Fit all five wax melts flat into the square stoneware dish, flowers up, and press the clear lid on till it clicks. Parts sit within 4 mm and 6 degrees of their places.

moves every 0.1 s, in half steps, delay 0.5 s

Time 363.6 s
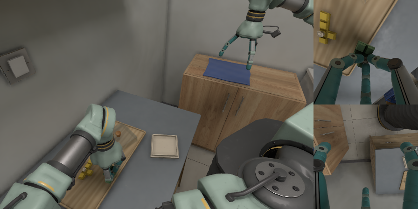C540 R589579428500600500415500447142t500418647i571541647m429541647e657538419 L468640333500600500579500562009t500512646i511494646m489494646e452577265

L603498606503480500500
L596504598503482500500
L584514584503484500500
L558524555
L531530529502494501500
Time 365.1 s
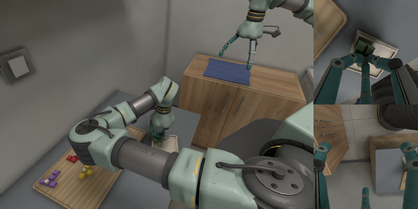C540 R590579428500600500415500447142t500418647i571541647m429541647e657538418 L506645374499600502561499580009t500512646i512494646m489493646e462587318

hold
L500498503500494497500
L502500507500490497500
L502502507
hold
L501504498t500495497i494503497
L500506497
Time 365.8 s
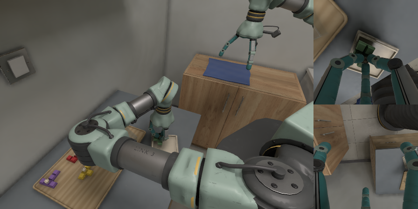C540 R590579428500600500415500447142t500418647i571541647m429541647e657538418 L506645373499600502561499580009t500512646i512494646m489493646e462587318

L500510497
L500512497
L500512497
L500512500
L499508502
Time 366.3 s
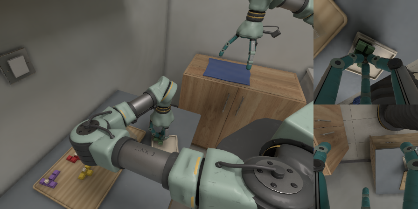C540 R590580428500600500415500447142t500418647i571541647m429541647e657538418 L506646375500600502557498582009t500512646i511493646m489493646e462588318

L499506502
hold
hold
L500498497
hold
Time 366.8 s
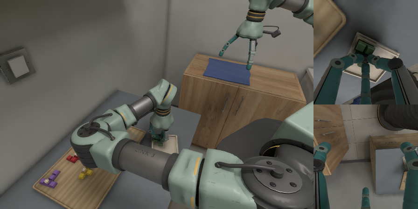C540 R590579428500600500415500447142t500418647i571541647m429541647e657538418 L506649375500600502557498582009t500512645i511493646m489493646e462590318

hold
Lt500498499i497502499m503502499
Lt500499500i499500500m501500500
Lt500501500i501499500m499499500
Lt500503500i502499500m498498500
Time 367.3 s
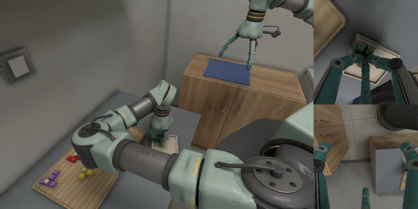C540 R590579428500600500415500447142t500418647i571541647m429541647e657538418 L506650375500600502557498582009t500512645i511493646m489493646e462590318

Li503499500m497498500
hold
Lt500502500i502499500
Lt500502500m499500500
L500496497t500502501m499500500
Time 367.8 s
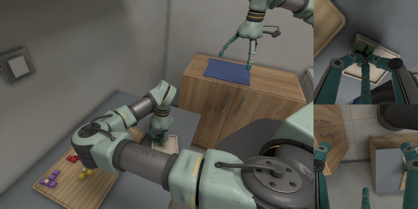C540 R590579428500600500415500447142t500418647i571541647m429541647e657538418 L506650375500600502557498582013t500514646i513492647m487492646e462590318

L500494497t500502501
L500482497t500503500i502498500m498499500
L501466498t500503500m498499500
L483448499500506500500i502499500
L453436499500516500500
L414442496500528500500
L384462496500538500500
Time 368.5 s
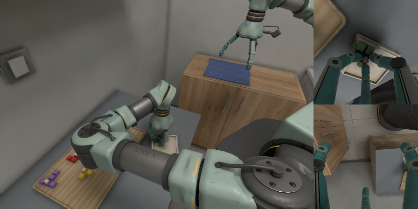C540 R590579428500600500415500447142t500418647i571541647m429541647e657538418 L506650375500600502557498582020t500518647i515491647m484491647e462590318

L367482495500546500500e475470445
L361494496500548500500
L361496496499548502500
L361498496499548502500
L361498496499548502500
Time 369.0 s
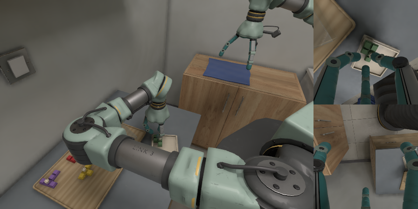C540 R590580428500600500415500447142t500418647i571541647m429541647e657538418 L497639375500600502565498576024t500521647i518490647m483490647e458580313

L361496496499550502500
L363496497500550503500
L363496497500550503500
L370506498500546503500
L383520497500542503500
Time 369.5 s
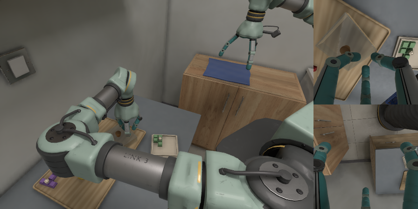C540 R589579428500600500415500447142t500418647i571541647m429541647e657538419 L467638375501600501587499549024t500521647i518490647m483490647e455575304

L411534497500532503500
L447540497500520503500
L478532498
hold
hold
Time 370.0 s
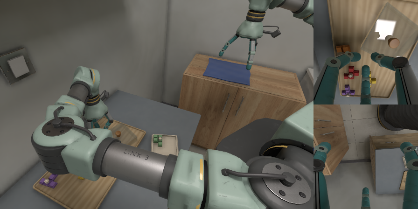C540 R589579428500600500415500447142t500418647i571541647m429541647e657538419 L437639374501600500599499515024t500521647i518490647m483490647e455572307

L502498497500500500500
hold
hold
hold
hold
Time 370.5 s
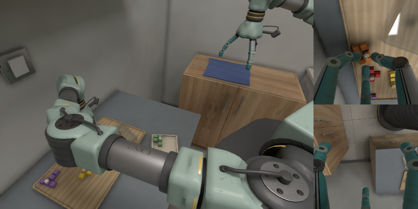C540 R589579428500600500415500447142t500418647i571541647m429541647e657538418 L427646374500600500600500503025t500521647i518490647m483490647e457576310

hold
L504494498
hold
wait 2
L504510495
L504522495
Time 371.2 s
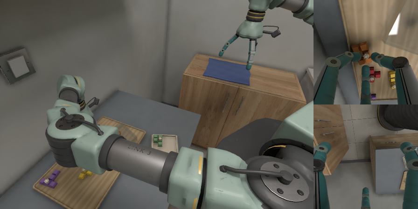C540 R589579428500600500415500447142t500418647i571541647m429541647e657538419 L427646374500600500600500503025t500521647i518490647m483490647e457576310

L505528494
L502522497
L502514497
hold
L502500497
hold
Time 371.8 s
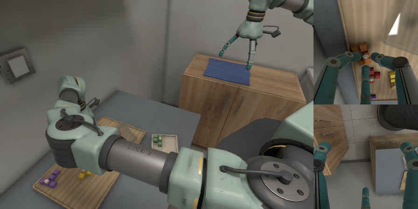C540 R590579428500600500415500447142t500418647i571541647m429541647e657538419 L428648374500600500600500503025t500521647i518490647m483490647e457577310

Lt500495500i496502500m504503500
hold
Lt500495500i496502500m504503500
Lt500495500i496503500m505502500
Lt500495500i496503500m505502500
Lt500495500i495503500m505502500
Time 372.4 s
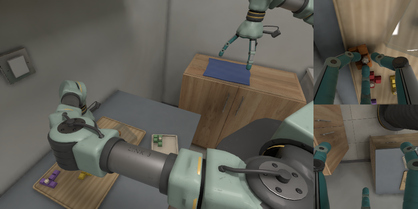C540 R589579428500600500415500447142t500418647i571541647m429541647e657538418 L428651374500600500600500503024t500520647i518490647m483490647e457578310

Lt500499499i498501499m502501499
Lt500496497i494503496m506504496
Lt500495497i492504495m508505495
Li493504496m507504496
L503494500
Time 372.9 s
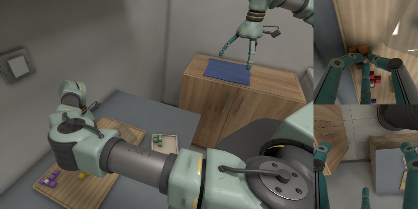C540 R589579428500600500415500447142t500418647i571541647m429541647e657538418 L428651374500600500600500503011t500513647i512493647m489493647e457578310

L503488500
L501476498
L502462497
L502456497
L502456497
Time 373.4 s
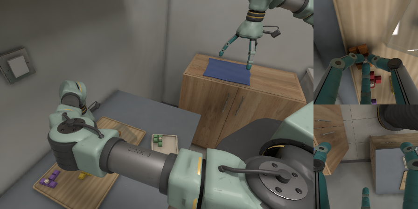C540 R589579428500600500415500447142t500418647i571541647m429541647e657538418 L428651374500600500600500503009t500512646i512494646m489494647e457578310

L502466497
hold
hold
hold
hold
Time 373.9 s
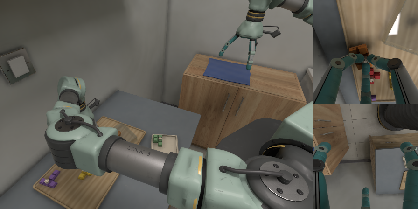C540 R589579428500600500415500447142t500418647i571541647m429541647e657538418 L428645374500600500600500503009t500512646i512494646m489494647e456575309

L513478500500496500500
L527462501500486500500
L562454502500466500500
L596462504500446500500e495494481
L629474507500428500500e497508485
L643488508499420502500
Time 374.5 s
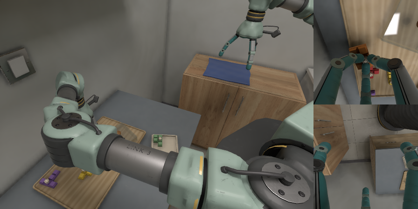C540 R589579428500600500415500447142t500418647i571541647m429541647e657538419 L428642373500600500600500503009t500512646i512494646m489494647e456573309

L651494508499414502500
L651498508500414500500
L653498508498412499500
L652498507498412499500
L653498508498412499500
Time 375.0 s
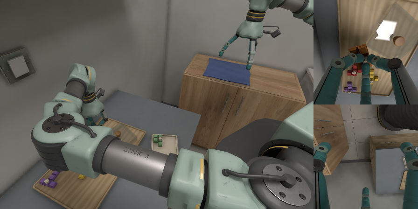C540 R590580428500600500415500447142t500418647i571541647m429541647e657538418 L445635375500600500593500536009t500512646i512494646m489494647e455572305

L651498508498412499500
L651496508498412499500e539548574
L648500509498414499500e545552576
L636514507500422500500
L615530506500434500500
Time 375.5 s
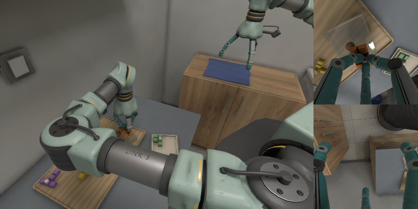C540 R590579428500600500415500447142t500418647i571541647m429541647e657538418 L477635377499600499553502585009t500512646i512494646m489494647e457577311

L577542502501456498500
L541542499501476498500
L512528497
hold
hold
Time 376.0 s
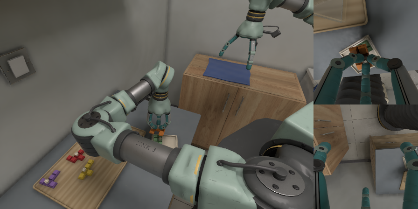C540 R590579428500600500415500447142t500418647i571541647m429541647e657538419 L508636379500600498494502600009t500512646i512494646m489494647e466588326

hold
hold
hold
hold
L497498498
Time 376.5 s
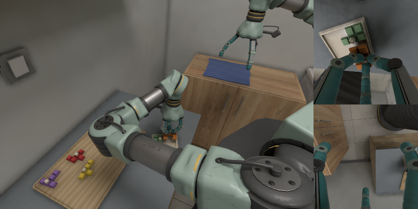C540 R590580428500600500415500447142t500418647i571541647m429541647e657538419 L516643379501600499479502598009t500512646i512494646m489494647e469593328

hold
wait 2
L500506497500498500500
L500512497499498502500
L500518497
L501518498
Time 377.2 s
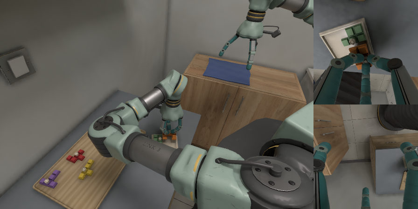C540 R590579428500600500415500447142t500418647i571541647m429541647e657538418 L516643379501600499479502598009t500512646i512494646m489494647e469593328

L501518498
L500516497
L500514497
L500512497
L501508498
L503506500
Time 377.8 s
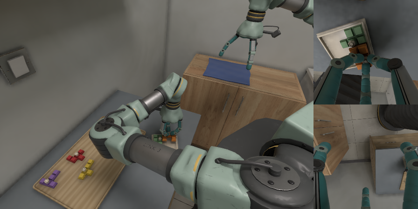C540 R590580428500600500415500447142t500418647i571541647m429541647e657538419 L516647379501600498478502598009t500512646i512494646m489494647e470595328

hold
hold
hold
Lt500498499i497502498m503502498
R500498497 Lt500499500i499500500m501500500
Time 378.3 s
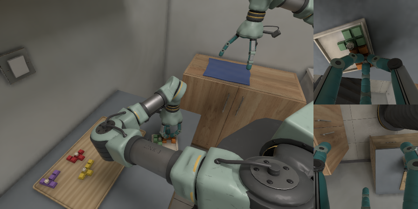C540 R590579428500600500415500447142t500418647i571541647m429541647e657538419 L516650379501600498478502598009t500512646i512494646m489494647e470597327

Lt500502500i501499500m499499500
Lt500503500i502499500m498499500
Lt500504500i503498500m496498500
Lt500504500i503498500
Li503498500m496498500
Li503499500
L500496497
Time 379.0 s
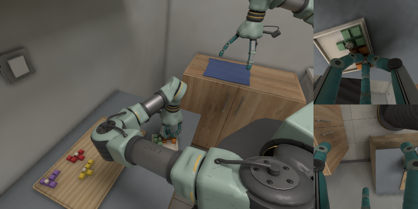C540 R590580428500600500415500447142t500418647i571541647m429541647e657538419 L516650380501600498478502598012t500513647i513493647m489493647e470597328

L500494497i501500500m499500500
L498482499t500502500i501499500m498499500
L498464499
L485446491500504500500t500502500
L457436474500514500500
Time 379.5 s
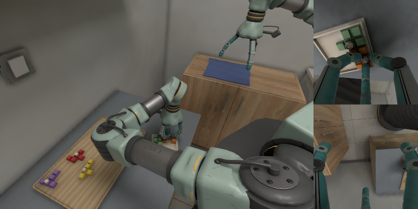C540 R590580428500600500415500447142t500418647i571541647m429541647e657538419 L516650380501600498478502598021t500518646i517491646m484491646e470597328

L422442457500524500500
L395462443501532498500e444462413
L381482435501536498500
L376494431501538498500
L375498433502540501500
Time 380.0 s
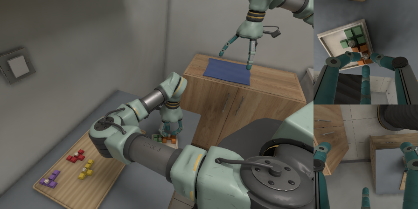C540 R590580428500600500415500447142t500418647i571541647m429541647e657538419 L513643379500600498481502598024t500520646i518490646m482490646e468592327

L375498433502540501500
L375496433502540501500
L375498433500540500500
L376498434500540500500
L376498434500540500500
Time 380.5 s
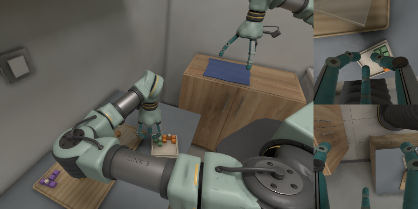C540 R589579428500600500415500447142t500418647i571541647m429541647e657538418 L489638366501600499507501600025t500520646i518490646m482490646e456584304

L376496431502540501500
L376496431502540501500
L382504436502538501500
L395520443502534501500
L422534457499526502500
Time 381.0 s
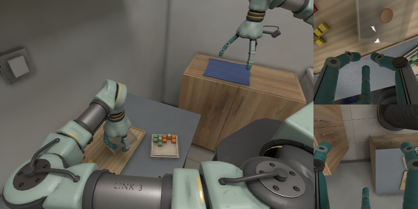C540 R589579428500600500415500447142t500418647i571541647m429541647e657538418 L462638352501600499536501593025t500520646i518490646m482490646e451578282

L452540473
L481532488499506502500
L495518496502502501500
hold
hold
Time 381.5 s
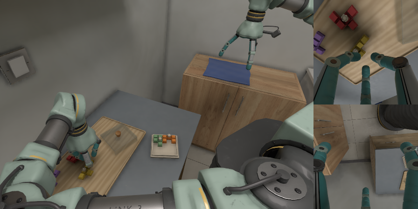C540 R589579428500600500415500447142t500418647i571541647m429541647e657538419 L437641339500600500559500581025t500520646i518490646m482490646e451576270

hold
hold
hold
L503496500
L504496501
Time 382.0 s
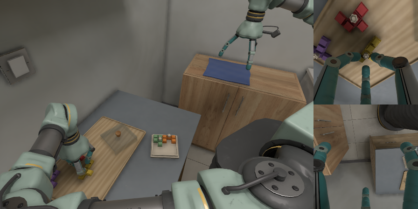C540 R589579428500600500415500447142t500418647i571541647m429541647e657538419 L434646338500600500562500579025t500520646i518490646m482490646e452577269

hold
L504496501
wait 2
L504510498
L502522497
L502526497
L501520498
L503512500
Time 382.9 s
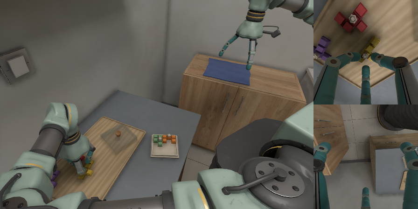C540 R589579428500600500415500447142t500418647i571541647m429541647e657538419 L435646338500600500562500579025t500520646i518490646m482490646e452577270

L503506500
hold
hold
L501498498
Lt500495500i496502500m504502500
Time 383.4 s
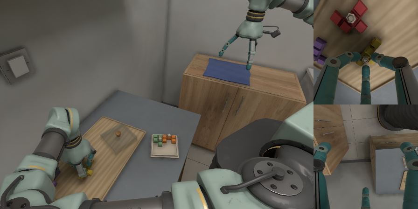C540 R589579428500600500415500447142t500418647i571541647m429541647e657538419 L435650338500600500562500579025t500520646i518490646m482490646e452579270

hold
Lt500495500i496502500m504502500
Lt500495500i496502500m504502500
Lt500495500i496502500m504502500
Lt500495500i496502500m504502500
Lt500499499i499501499m501501499
Lt500497498i495503497m505503497
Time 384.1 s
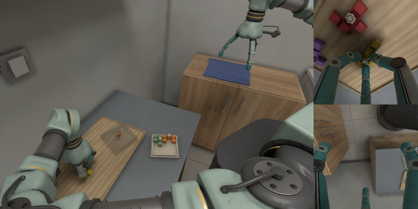C540 R589579428500600500415500447142t500418647i571541647m429541647e657538418 L435651338500600500562500579017t500516646i515492647m485492646e452580270

Lt500495497i492504496m507504496
Li493504496
L501492498
L503486500
L503474500i494503497
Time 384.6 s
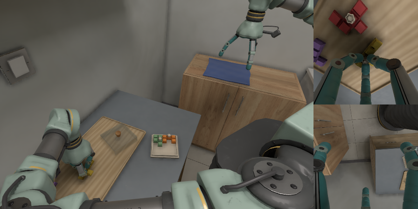C540 R589579428500600500415500447142t500418647i571541647m429541647e657538418 L435651338500600500562500579011t500512647i512493647m488493647e452580270

L504462498
L501456498
L501458498
L503468500
L503480500
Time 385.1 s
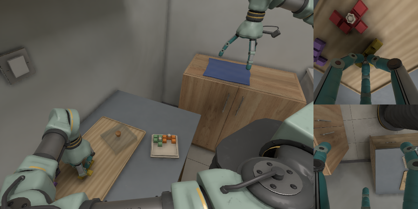C540 R589579428500600500415500447142t500418647i571541647m429541647e657538419 L435650338500600500562500579009t500511646i511494646m488493646e452579270

hold
hold
hold
L516486502500492500500
L532478507500480500500
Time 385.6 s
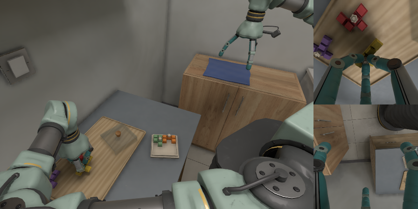C540 R589579428500600500415500447142t500418647i571541647m429541647e657538418 L435643338500600500562500579009t500511646i511494646m488493646e451576269

L566478516500460500500
L594486525500440500500
L618494531498424499500
L628496534501416498500
L633498535501414498500
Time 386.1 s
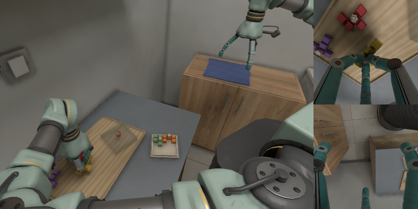C540 R589579428500600500415500447142t500418647i571541647m429541647e657538419 L436641338500600500558500581009t500511646i511494646m488493646e451576269

L634498536501414498500
L633498535501414498500
L633498535501412498500
L633496535501412498500
L633498535501412498500
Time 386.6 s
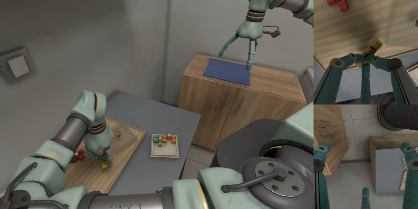C540 R589580428500600500415500447142t500418647i571541647m429541647e657538419 L460640345500600501510499600009t500511646i511494646m488493646e451579274

L633498535500412500500
L630498535500414500500
L624500533501418498500
L610502528501428498500e544526603
L578514517501448498500e533516569
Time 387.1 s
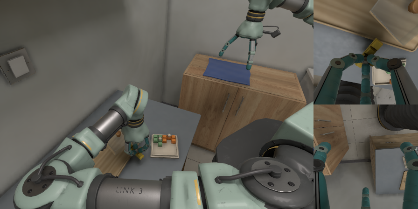C540 R589580428500600500415500447142t500418647i571541647m429541647e657538419 L488640353500600501448499585009t500511646i511494646m488493646e453587291

L544522509500470500500e519508538
L516518502
L503510500
hold
hold
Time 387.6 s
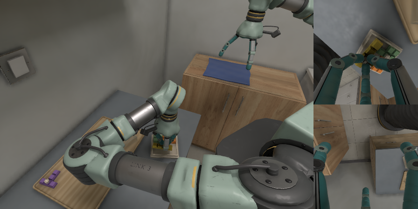C540 R590580428500600500415500447142t500418647i571541647m429541647e657538419 L513641360499600502410498544009t500511646i511494646m488493646e461595314

Li494502497m506505496
hold
hold
hold
L498498496
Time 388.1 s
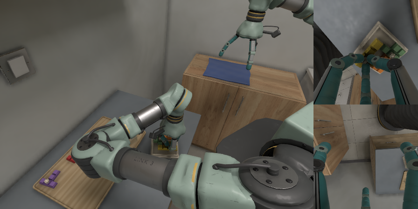C540 R590580428500600500415500447142t500418647i571541647m429541647e657538419 L515643360499600501408499539009t500511646i511494646m488493646e463596315

hold
hold
hold
L501504496500504503500
L502512494500508503500
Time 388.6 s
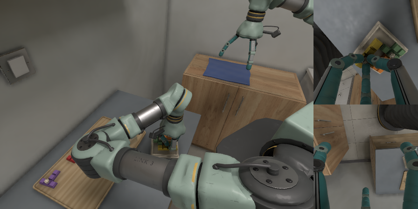C540 R590580428500600500415500447142t500418647i571541647m429541647e657538419 L515643360499600501408499539009t500512646i511493646m488494646e462596315

L502518494m506503497
L501518496
L500518497
L500516497
L500514497
L501512496
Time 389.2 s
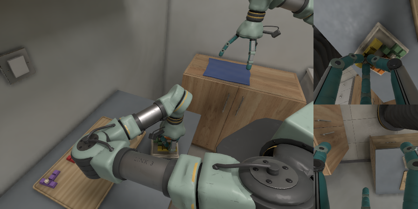C540 R590580428500600500415500447142t500418647i571541647m429541647e657538419 L515645360498600502409498542009t500512646i511493646m488494646e463596315

L502508497
L504506495
hold
hold
hold
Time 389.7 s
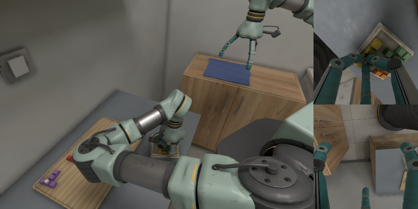C540 R590580428500600500415500447142t500418647i571541647m429541647e657538419 L515649359498600502409498542009t500511646i511493646m488494646e463599314

Lt500496498i496502498m505503498
Lt500499499i499501499m502501499
Lt500501500i501500500m499500500
Lt500502500i502499500m498499500
Lt500503500i503498500m497498500
Lt500503500i503498500m497498500
Lt500504500i502499500m498499500
Lm499499500
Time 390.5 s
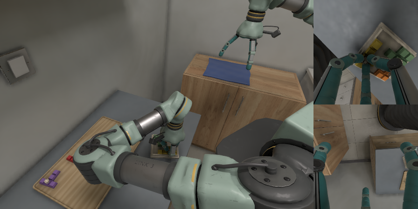C540 R590580428500600500415500447142t500418647i571541647m429541647e657538419 L515650359498600502409498542011t500512646i512493646m488493646e463599313

Lm499499500
L501494498
L501490498t500502500i502499500m498498500
L500472497
L491458495t500502500i502499500
